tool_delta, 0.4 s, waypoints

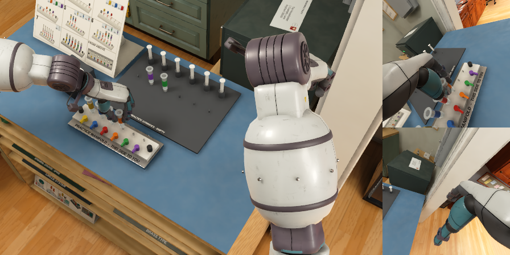R 201 697 546, 0 100 0, 76 0 65, 119, tips 21 -14 152, 30 130 154, 6 130 155. L -248 1091 807, 1 100 -1, -95 1 -31, 7, tips 21 -42 153, 34 -70 155, 8 -69 154. Base. Camera 1189, -1 82 57, 100 2 0

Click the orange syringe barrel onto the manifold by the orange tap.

R500500500t500500500i500500500m500500500 L499501511501501500493t501489497i498508497m500505498 B500500500
